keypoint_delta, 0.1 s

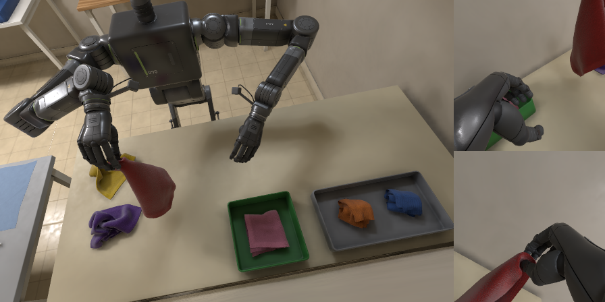R -345 503 267, 7 87 -49, 15 -50 -85, 1, tips 16 42 122, 21 59 125, 4 58 125, -12 52 122, -28 55 109. L -41 698 398, -46 88 -16, 17 26 95, 52, tips 15 -14 124, 21 -80 125, 4 -80 125, -12 -81 122, -28 -83 110. Base. Camera 910, -9 87 49, 99 10 0

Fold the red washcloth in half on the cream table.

R500500500501498496499502504t503523488i499483493m500491496r500500500l500500500 L500500500501501504499499496t500500500i500500500m500499500r500500500l500500500 B500500500
